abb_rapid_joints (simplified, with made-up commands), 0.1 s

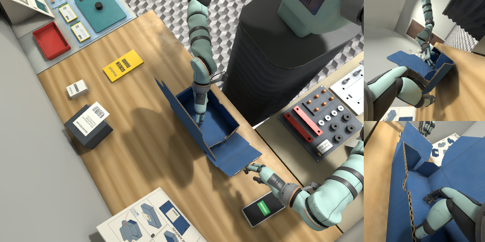R joints 46 11 -59 82 48 -66 38, 440 97 13, 1 1 -100, 64 77 1, 75, tips 12 -6 104, 17 81 105, 3 82 104. L joints 9 47 10 84 132 -99 -58, 421 381 101, 27 -30 -91, -20 91 -36, 21, tips 13 -22 105, 18 -55 106, 3 -56 105. Torso joints 311. Base. Camera 616 355 841, -11 -30 -95, -88 48 -5
T_ROB_R: MoveAbsJ [46.3,11.4,-59.0,81.8,48.1,-65.8,37.6], v10, fine, tool0;
T_ROB_R: g_MoveTo 74.9;
T_ROB_R: Set_thumb [12.0,-5.6,103.8];
T_ROB_R: Set_index [17.2,81.2,105.4];
T_ROB_R: Set_middle [2.6,82.4,104.0];
T_ROB_L: MoveAbsJ [8.8,46.8,10.3,84.0,132.2,-98.6,-57.8], v10, fine, tool0;
T_ROB_L: g_MoveTo 21.2;
T_ROB_L: Set_thumb [12.6,-22.0,104.8];
T_ROB_L: Set_index [17.5,-55.5,105.8];
T_ROB_L: Set_middle [3.2,-56.2,105.3];
Set_torso [310.8];
Set_base [0.0,0.0,0.0];

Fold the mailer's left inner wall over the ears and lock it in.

T_ROB_R: MoveAbsJ [46.2,10.9,-59.6,79.8,48.2,-64.8,36.5], v80, fine, tool0;
T_ROB_R: g_MoveTo 72.7;
T_ROB_R: Set_thumb [13.0,-3.4,104.3];
T_ROB_R: Set_index [18.1,82.1,105.4];
T_ROB_R: Set_middle [3.5,82.4,105.0];
T_ROB_L: MoveAbsJ [7.8,44.9,11.8,83.0,130.9,-97.1,-60.3], v80, fine, tool0;
T_ROB_L: g_MoveTo 16.2;
T_ROB_L: Set_thumb [13.6,-27.0,102.8];
T_ROB_L: Set_index [17.5,-50.5,103.8];
T_ROB_L: Set_middle [3.2,-53.1,104.3];
Set_base [0.1,0.1,0.0];
